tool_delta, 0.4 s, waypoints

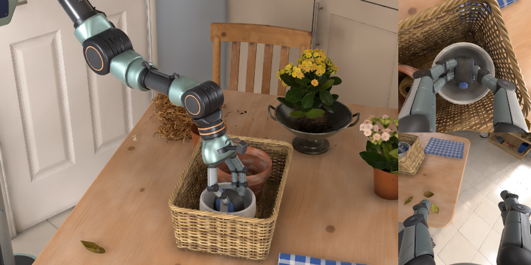R -387 719 921, 74 66 -13, -7 -12 -99, 126, tips 0 -75 146, 12 74 147, -12 74 147. L 68 882 1265, 27 93 -23, -64 -1 -77, 26, tips 0 21 145, 12 -22 147, -12 -22 146. Camera 1764, 0 49 87, 100 1 0

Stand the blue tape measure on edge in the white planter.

R500500500 L488500531501500500485t500480492i500516494m500516494
